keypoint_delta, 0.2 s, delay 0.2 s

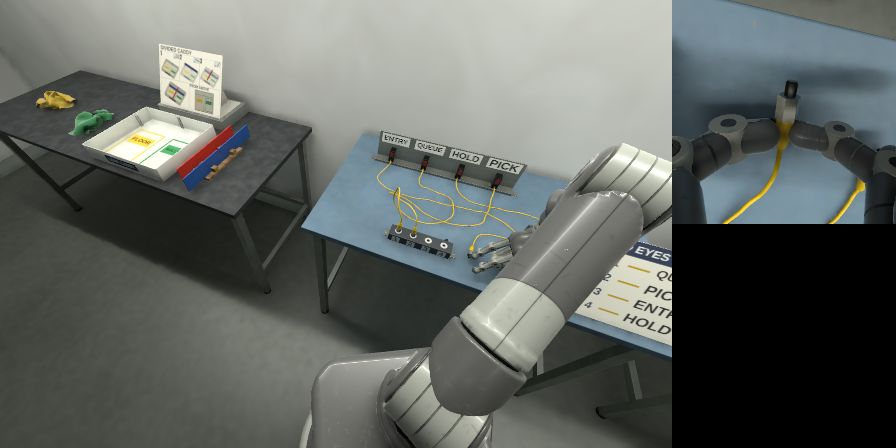R 556 801 462, -13 99 -9, -96 -11 26, 5, tips 0 -15 157, 30 100 175, 0 13 160, -30 100 174. Base. Camera 833, 0 77 64, 100 0 0

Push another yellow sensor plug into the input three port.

R499495498494500507504501504t500512494i500499500m500480488r500494502 B500500500
